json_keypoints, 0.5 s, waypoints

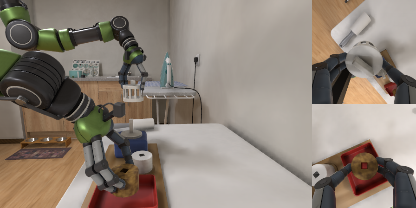R 473 -278 819, 43 -30 -85, -57 -82 0, 50, tips 0 -33 145, 12 34 147, -12 34 147. L 579 123 962, -2 2 -100, 59 -81 -3, 76, tips 0 47 145, 12 -45 147, -12 -45 147. Base. Camera 428 -627 1028, 31 93 -19, 95 -32 0
{"right": {"points": [420.8, -241.1, 921.2, 493.0, -248.6, 819.4, 452.9, -306.5, 819.5], "thumb": [0.0, -33.4, 145.1], "index": [11.5, 34.4, 146.6], "middle": [-11.5, 33.9, 146.7]}, "left": {"points": [581.8, 120.1, 1082.0, 607.0, 84.3, 960.4, 550.9, 161.7, 963.7], "thumb": [0.0, 47.4, 145.2], "index": [11.5, -45.4, 146.6], "middle": [-11.5, -45.4, 146.7]}, "base": [0.0, 0.0, 0.000]}

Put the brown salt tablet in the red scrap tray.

{"right": {"points": [427.2, -234.3, 889.1, 493.8, -252.7, 787.2, 459.0, -295.9, 787.4], "thumb": [0.0, -17.9, 142.0], "index": [11.5, 21.0, 144.3], "middle": [-11.5, 21.5, 144.7]}, "left": {"points": [581.8, 120.1, 1082.2, 602.7, 90.1, 960.9, 555.1, 155.9, 963.7], "thumb": [0.0, 20.5, 141.6], "index": [11.5, -25.2, 144.7], "middle": [-11.5, -25.1, 144.7]}, "base": [0.0, -0.1, 0.000]}
